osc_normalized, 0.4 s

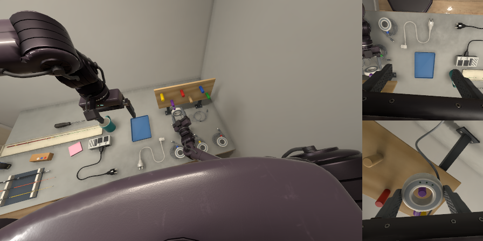R 565 -82 960, 99 11 -2, -10 76 -64, 74. L 408 176 1243, 0 0 -100, 0 100 0, 110. Camera 121 -13 1639, 49 -10 -87, -21 -98 0

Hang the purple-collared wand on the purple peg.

[0.155, 0.090, 0.100, 0.006, 0.000, 0.000, -0.17, 0.000, 0.000, 0.000, 0.000, 0.000, 0.000, -1.00]
